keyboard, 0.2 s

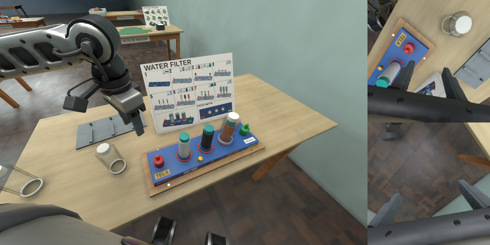R 490 236 91, 0 100 0, 17 0 99, 110. L -143 265 246, 0 100 1, -75 -1 66, 53. Base. Head 15 46. Camera 464, 0 72 70, 100 0 0

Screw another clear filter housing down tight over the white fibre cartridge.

B 0 0 6.7
